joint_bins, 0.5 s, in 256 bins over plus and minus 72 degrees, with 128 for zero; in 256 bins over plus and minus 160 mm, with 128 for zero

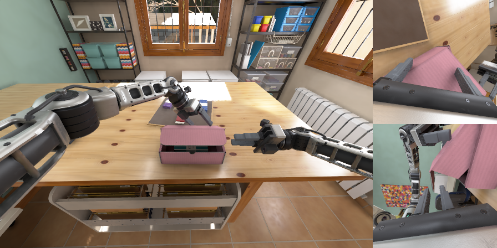R joints 55 64 -75 91 -7 64 -35, 427 -165 148, 0 100 0, 28 0 -96, 24. L joints 88 7 -97 48 -56 61 -4, 576 -60 101, 0 -60 -80, -57 -66 49, 101. Torso joints 484. Base. Head 0 38. Camera 126 0 450, 79 0 -62, 0 -100 0

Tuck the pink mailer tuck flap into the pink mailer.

146 139 125 168 85 81 138 0 128 129 128 129 128 128 128 234 128 128 128 128 128 128
